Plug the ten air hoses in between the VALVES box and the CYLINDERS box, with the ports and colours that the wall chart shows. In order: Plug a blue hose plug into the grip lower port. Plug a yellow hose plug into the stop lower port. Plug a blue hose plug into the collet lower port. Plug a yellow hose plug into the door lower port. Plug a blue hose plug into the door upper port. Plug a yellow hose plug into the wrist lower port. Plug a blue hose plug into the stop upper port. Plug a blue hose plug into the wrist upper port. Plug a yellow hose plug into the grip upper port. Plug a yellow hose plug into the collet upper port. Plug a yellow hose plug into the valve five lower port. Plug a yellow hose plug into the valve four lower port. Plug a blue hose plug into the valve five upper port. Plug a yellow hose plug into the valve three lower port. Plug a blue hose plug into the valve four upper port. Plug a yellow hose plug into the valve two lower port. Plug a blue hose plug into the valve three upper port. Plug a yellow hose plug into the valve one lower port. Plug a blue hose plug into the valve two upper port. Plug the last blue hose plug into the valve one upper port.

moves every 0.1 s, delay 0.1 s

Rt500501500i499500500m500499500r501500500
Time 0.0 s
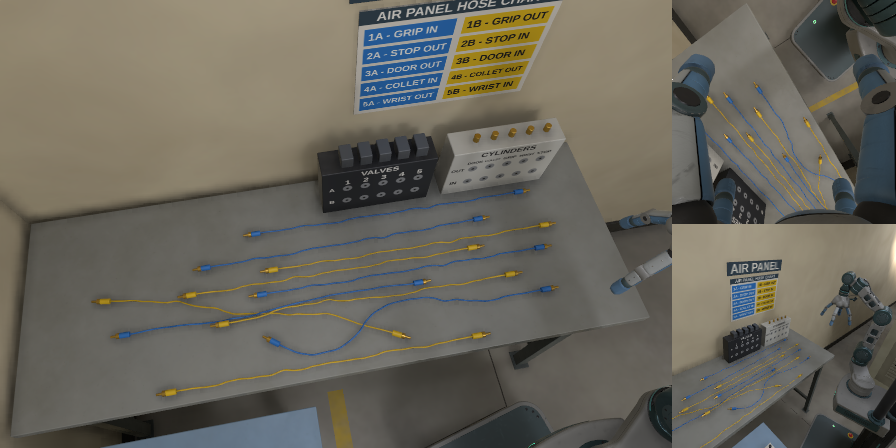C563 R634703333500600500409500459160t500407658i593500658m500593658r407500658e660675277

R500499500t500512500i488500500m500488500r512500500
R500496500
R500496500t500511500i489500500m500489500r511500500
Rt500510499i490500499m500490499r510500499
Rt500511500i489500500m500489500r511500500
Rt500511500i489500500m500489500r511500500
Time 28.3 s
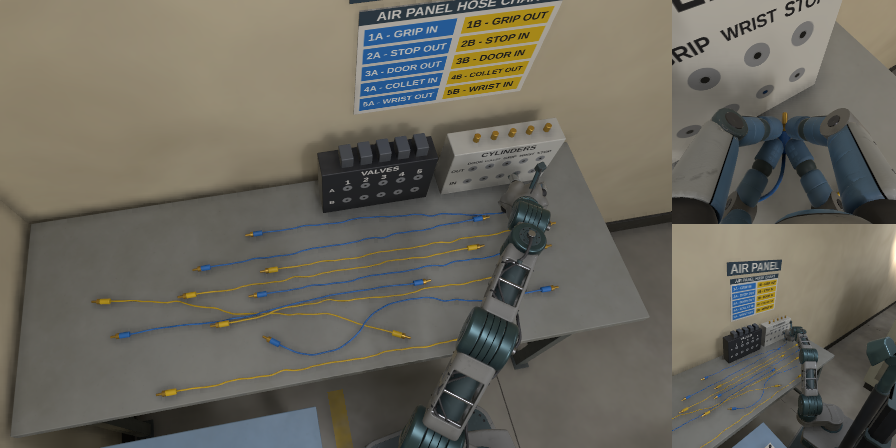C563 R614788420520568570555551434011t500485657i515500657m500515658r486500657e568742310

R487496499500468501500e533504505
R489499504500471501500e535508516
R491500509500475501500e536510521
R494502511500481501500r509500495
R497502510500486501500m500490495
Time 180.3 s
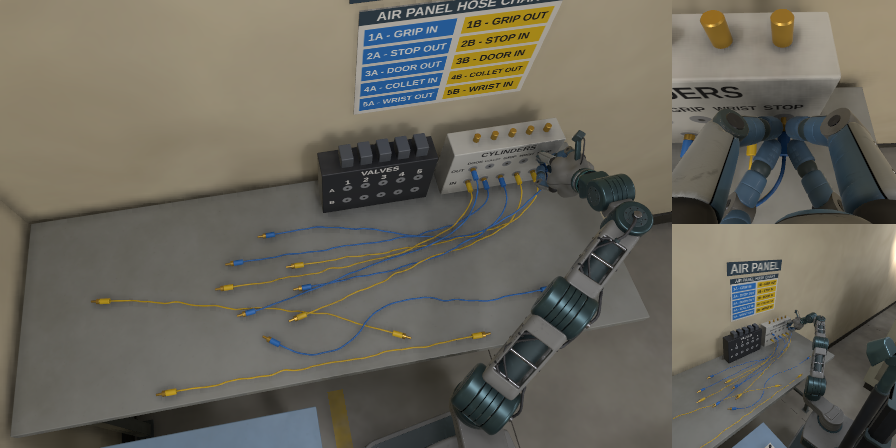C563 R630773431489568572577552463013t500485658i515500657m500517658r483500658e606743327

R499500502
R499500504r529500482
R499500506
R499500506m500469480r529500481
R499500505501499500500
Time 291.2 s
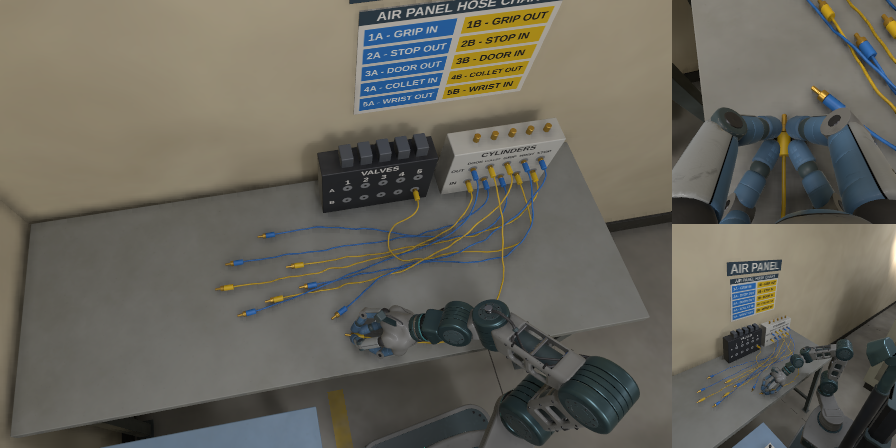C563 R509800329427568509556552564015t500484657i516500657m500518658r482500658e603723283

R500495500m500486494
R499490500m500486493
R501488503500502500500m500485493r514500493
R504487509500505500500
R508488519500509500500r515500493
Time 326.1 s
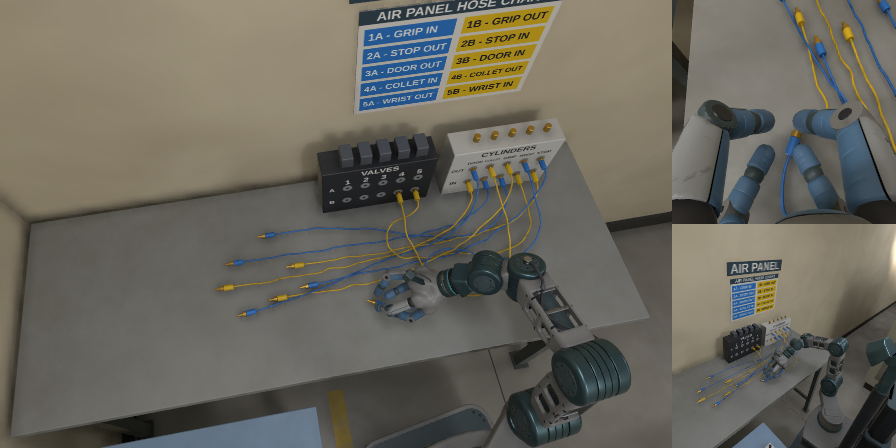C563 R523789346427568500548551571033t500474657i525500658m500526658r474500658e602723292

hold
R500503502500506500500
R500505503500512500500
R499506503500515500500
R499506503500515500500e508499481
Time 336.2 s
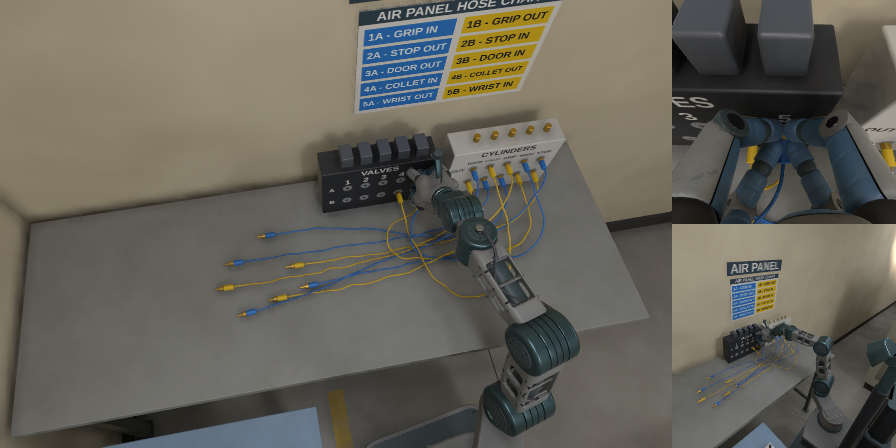C563 R548773419485567573579553468010t500487656i513500656m500515658r485500657e585725306

R500503499511500502500t500486503i514500503m500508500r491500501
R500503498514500503500t500479503i521500503m500515501r484500501
R500502498515500503500t500480502i521500502m500515501r485500500
R500500500510500502500t500482502i519500502r490500500
R500499502504500501500i515500502m500501500r499500500
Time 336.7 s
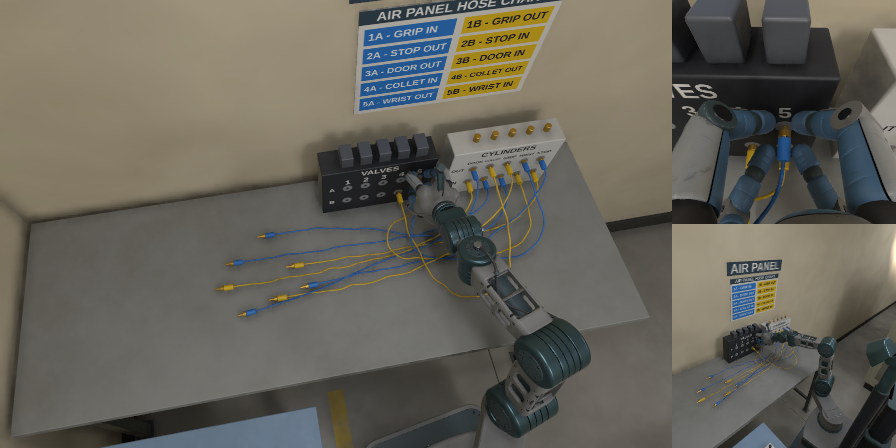C563 R548773418483550585576561479041t500470657i529500657m500530658r469500658e588724299

Rt500499500i499500500m500494498r507500498
Rt500507498i491500498m500488496r512500496
Rt500511497i485500496m500486495r515500495
R500501502500500500500
Rr506500498
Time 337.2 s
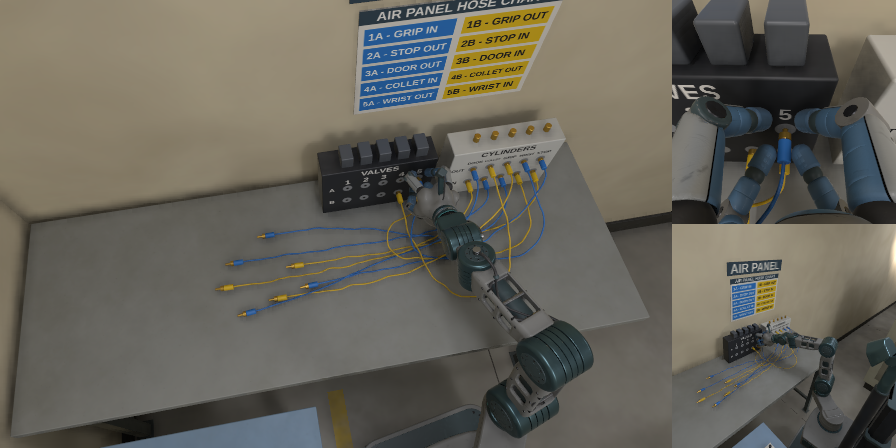C563 R548773419482549586576562480026t500475655i522500654m500520654r480500654e588724300

Rt500503500i496500499m500496499r504500499
Rt500495503i510500504m500510504r489500504
Rm500512505r488500505
R500500500m500513505r487500504
Ri504500502m500505502r495500502
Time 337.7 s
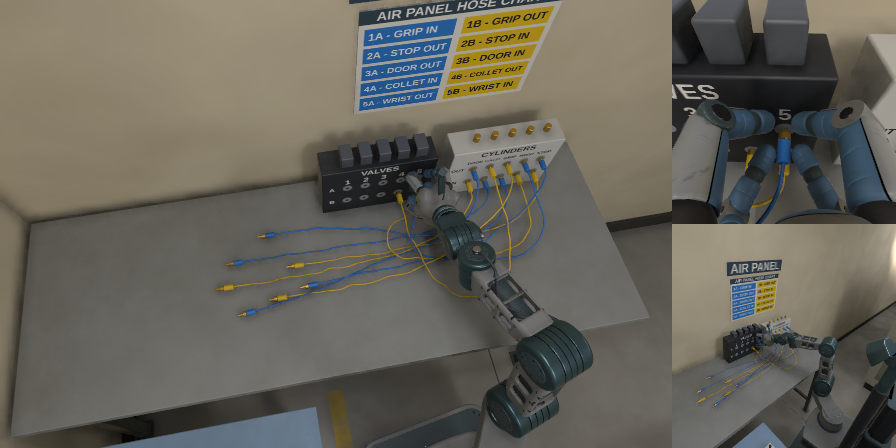C563 R548773418482549586576562481035t500474657i525500656m500529658r471500658e588724299

Rt500498501m500499500r500500499
R500504499502501501500t500497501i503500502m500497499r503500499
R501512494507502501500
R501515492508502501500
R501509494505501501500t500501500
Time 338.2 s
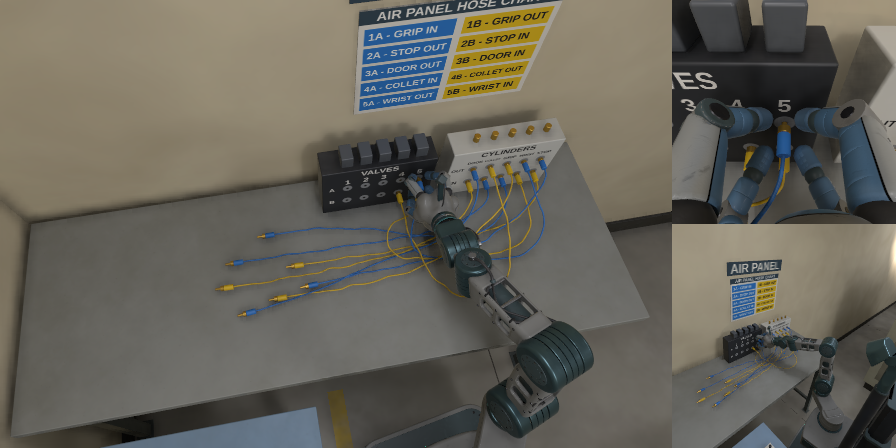C563 R548777416483542589575564484037t500472658i528500658m500528658r472500658e588724298

Rt500501500i500500499
hold
Rt500506500i494500500m500494500r505500500
Ri495500500
Rt500506500m500494500r505500500
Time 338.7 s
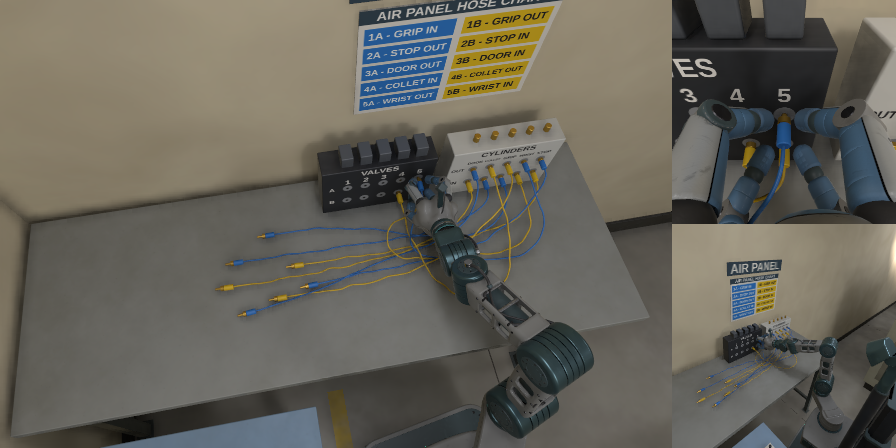C563 R549778416483541590575565484029t500476658i524500658m500524658r475500658e588724298

Rt500502499i497500499m500496499r503500499
Rt500508496i487500494m500487494r513500494
Rt500503499i496500499m500496498r504500499
Rt500507497i490500496m500490495r510500496
Rt500500502i501500503m500505503r494500503
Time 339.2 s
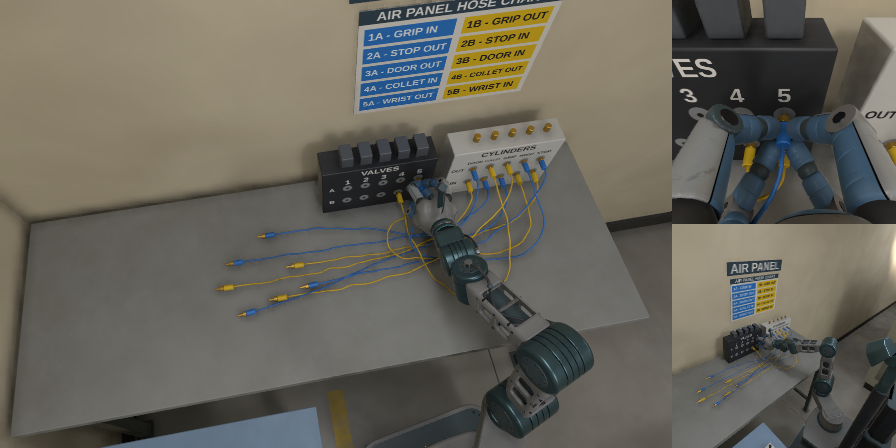C563 R549778416483541590575565484014t500483656i516500655m500516655r483500655e588724298

Rt500496502
Rt500503499i495500498m500494498r506500498
Rt500512494i483500490m500481490r520500490
Rt500517491i477500485m500475485r526500485
Rt500512493i482500489m500482489r519500489
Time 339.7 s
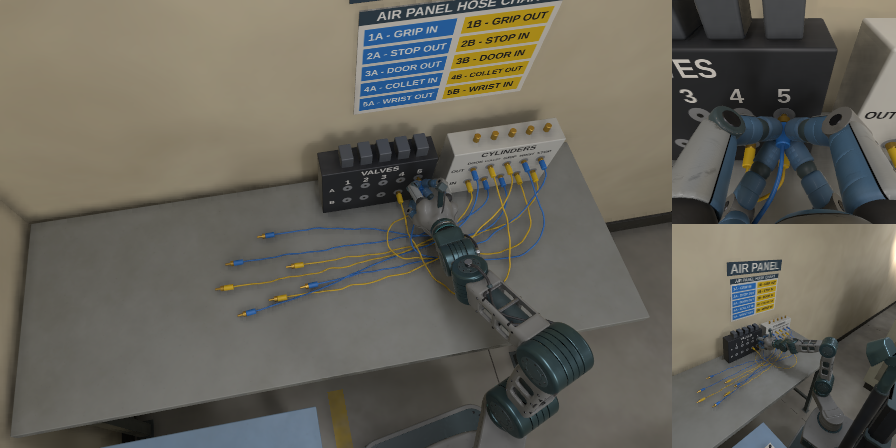C563 R549777416483541590575565484009t500485655i514500655m500514655r485500655e588724298

Rt500512494i481500489m500481489r520500489
Rt500514492i479500486m500478486r522500486
Rt500516491i476500484m500475484r525500484
Rt500517490i475500483m500474483r526500483
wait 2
R500500500
R500499501
R499498503
R499499505
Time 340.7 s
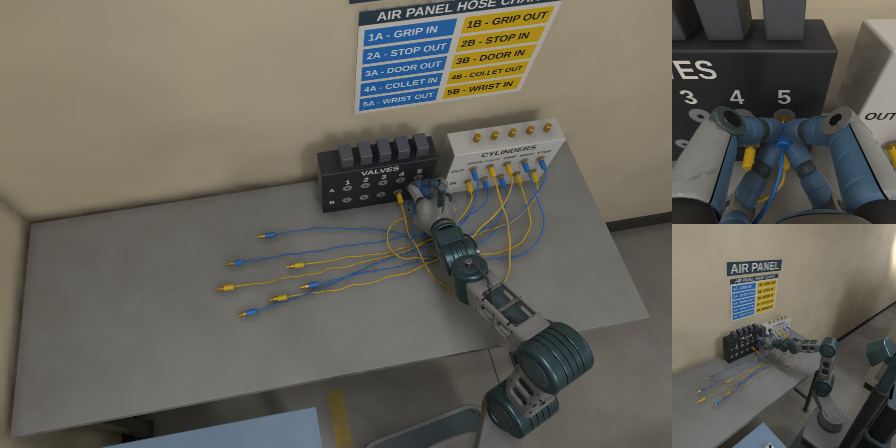C563 R548777416483541590575565484008t500486655i513500654m500513655r486500655e588724298

R499500506
R499500507
R499500508
R498500508
R498500508
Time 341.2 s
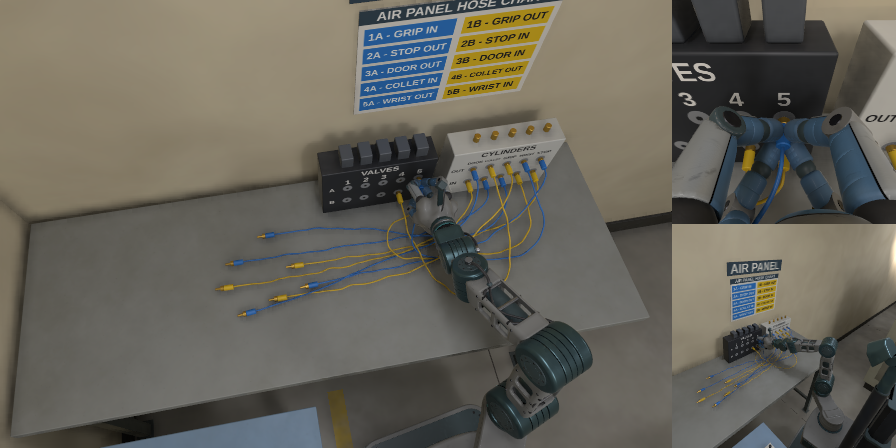C563 R548777417483541590575565484008t500486655i513500654m500513655r486500655e588724299

R498500508
hold
R499500507
hold
R499500508
R498500508
Rt500516491i476500484m500475483
R499500505t500509495i484500490m500483489r518500489
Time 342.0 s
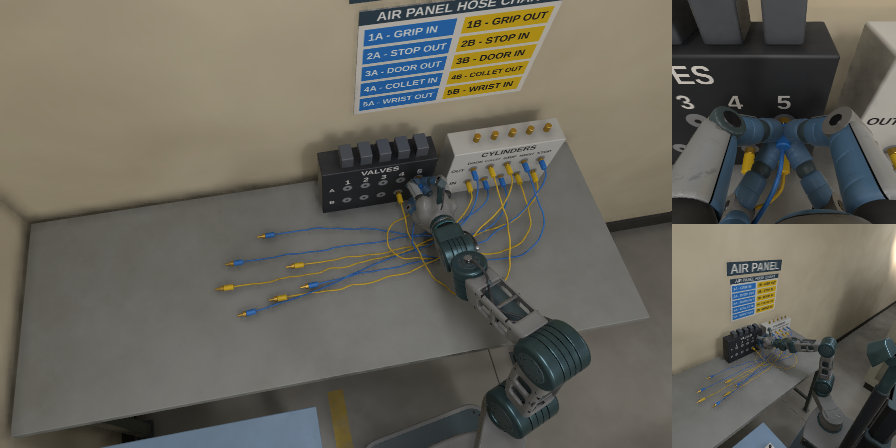C563 R548777418483541590575565484008t500486655i513500654m500513655r486500655e587724300

R500499502t500498500i499500499m500499498r502500498
R500499499t500489503i511500503m500511502r490500502
R501499496t500488503i513500504m500513503r488500503
R501500492t500489503i514500504m500513503r488500503
R502500490t500496501i507500502m500506502r494500502
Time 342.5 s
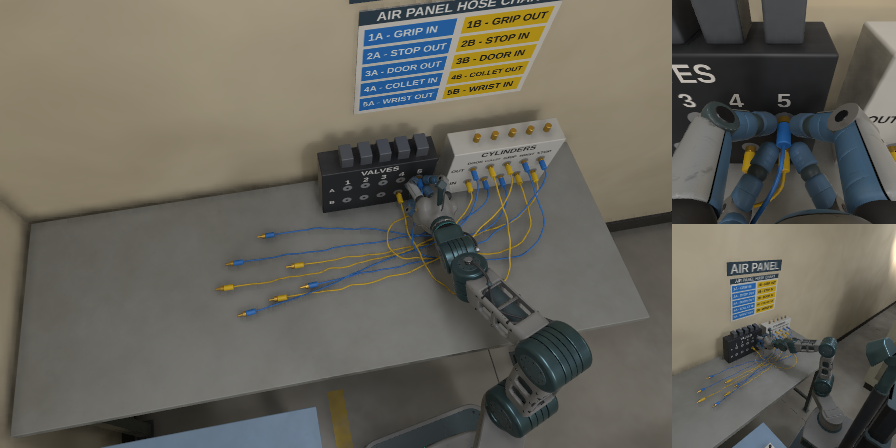C563 R549777416483541590575565484031t500474658i524500658m500525657r475500657e588724298

R501500493i501500500m500501500r499500500
Rt500501500m500499500
hold
hold
hold
R502496492498500499500t500498500i502500500m500502500r499500500
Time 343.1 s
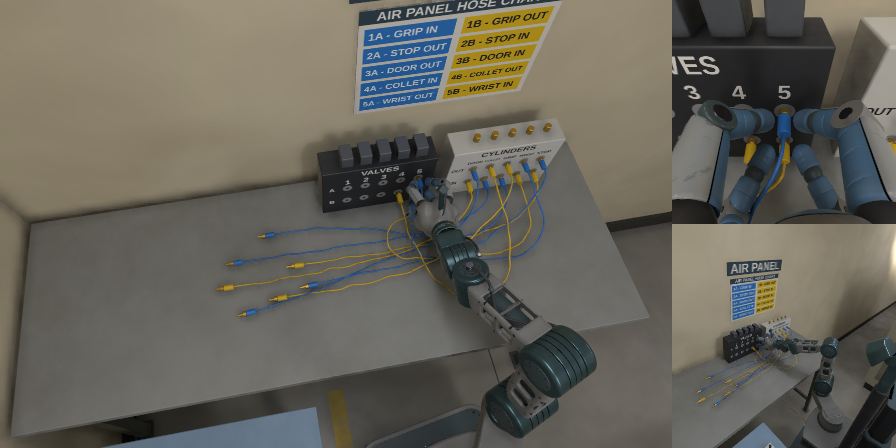C563 R549777414483541590575565484033t500474658i526500658m500526658r474500658e589723297

R503491484495500499500
R504480479492500499500
R501474478489499498500r499500500
R486476475491494498500
R468484474495488499500
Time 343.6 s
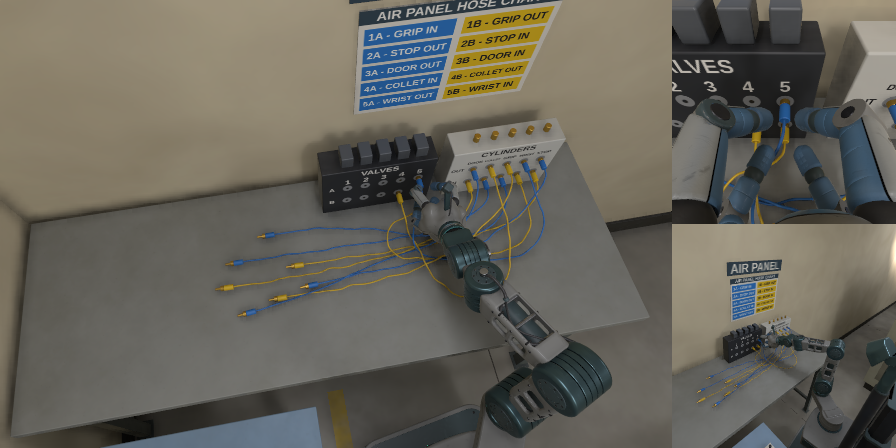C563 R548768403482553583577560479036t500472658i528500658m500528658r473500658e594723288

R452493475497483499500
R445499477497481499500e499499505
R441502478498480499500
R442504478498479499500t500502499i498500499m500499499r501500499
R440506478498478499500t500506498i492500497m500493497r507500497
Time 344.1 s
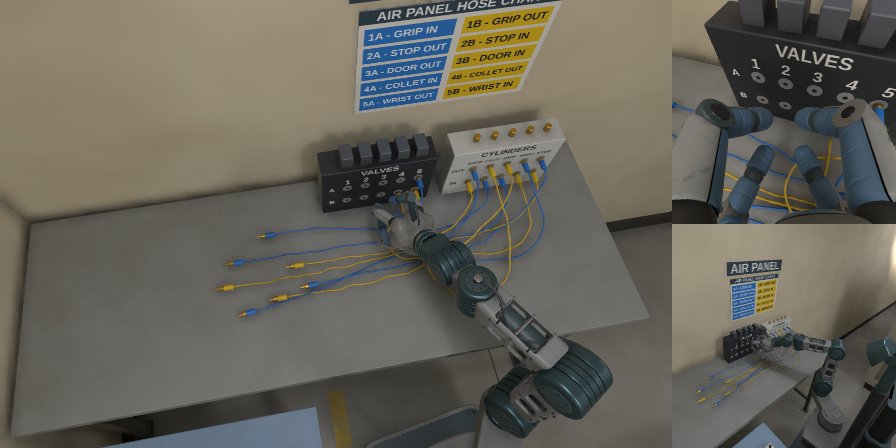C563 R519767391457557570581558503036t500472658i528500658m500528657r473500657e592722289

R441506480497477499500t500501500i499500500m500499500r501500500
R441507480497476498500t500506498i491500497m500491497r509500497
R441508481498476498500t500511495i483500492m500483492r517500492
R440508481499476499500t500499500i502500501m500502501r498500501
R441509482499476499500t500495502
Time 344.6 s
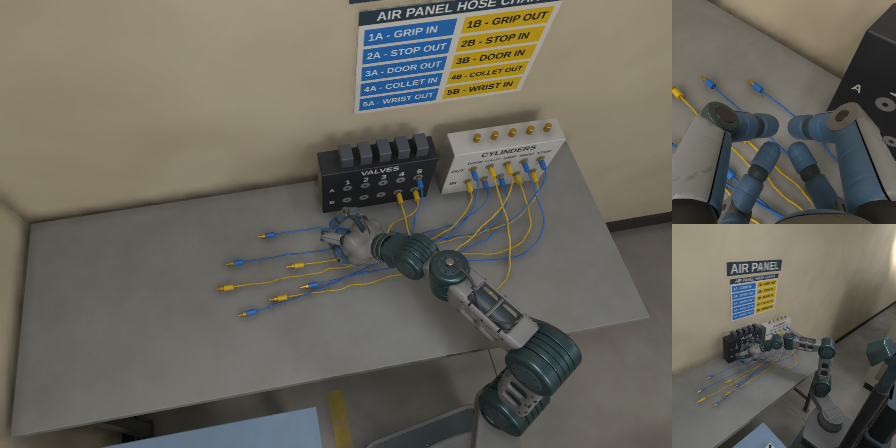C563 R486771379434561544575556535013t500482654i514500652m500514652r486500652e580724300

R441510482499477498500m500511505
R440511482499477498500
R439512482499477498500
R440513483499478498500
R440514483499479498500
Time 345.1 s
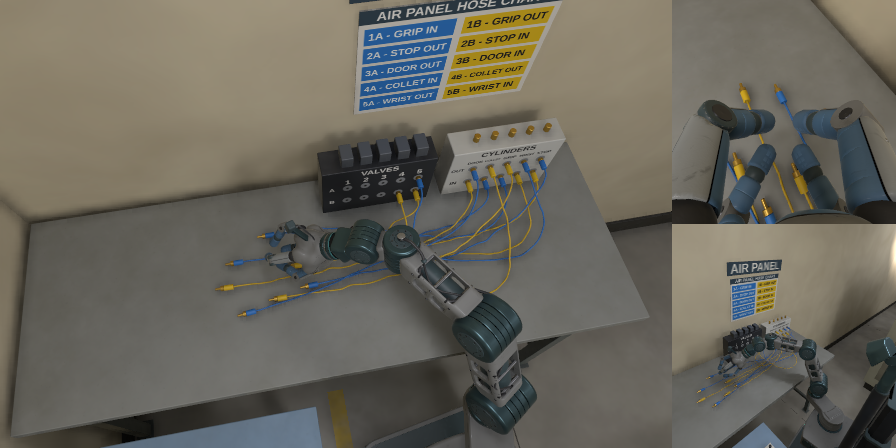C563 R454777369426566513558553562031t500475657i525500657m500525657r475500657e557732317

R441515483499480499500
R447516484500482499500
R455517487500485499500
R468516491500489500500
R481515495500493500500
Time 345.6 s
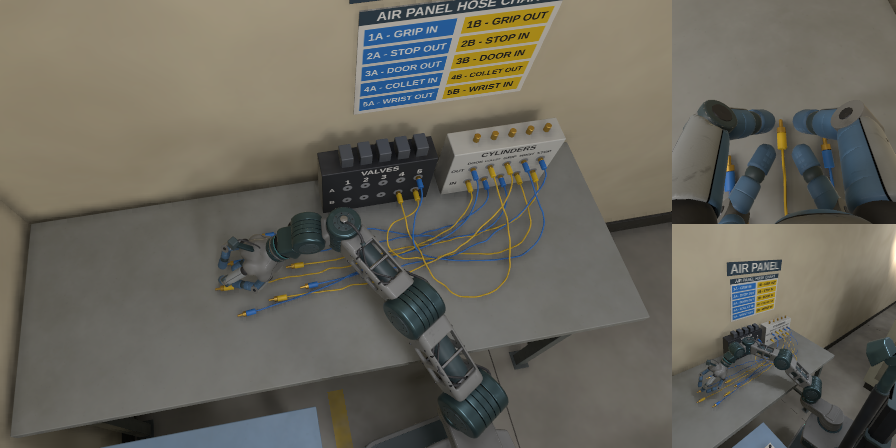C563 R429786360428568490539552576031t500475657i525500657m500525657r475500657e529751329

R492507498500496501500
R497502500
hold
hold
hold
hold
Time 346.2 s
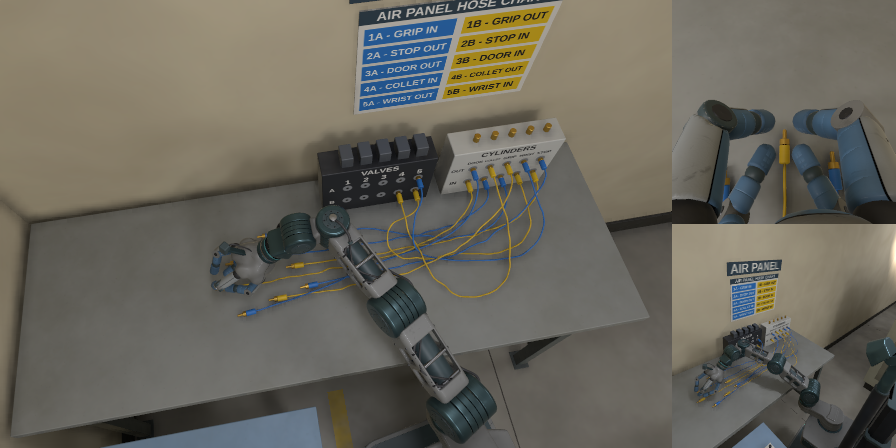C563 R427788360428568488535552578031t500475657i525500657m500525657r475500657e525755331

R500509501e506500501
R501519501500500499500e511501500
R502523501e511501500
R501521500e509501499
R500516500e505501499
